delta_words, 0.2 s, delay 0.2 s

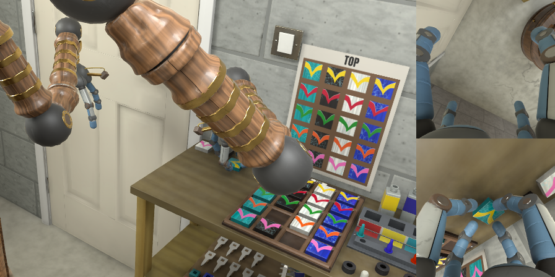R 144 627 1144, 13 96 24, 45 -27 85, 48, tips 0 -34 179, 33 -2 177, 0 33 178, -33 -3 177. L -407 607 1335, 0 100 0, 79 0 -62, 195, tips 0 110 179, 110 0 179, 0 -110 179, -110 0 179. Base. Camera 1461, 4 44 90, 100 -10 0

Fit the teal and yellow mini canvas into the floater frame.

R right 7 up 2 away 15 tipnear 13 tipleft 7 open 1t500500500i501501501r499502501 L down 1 away 1 B500500500
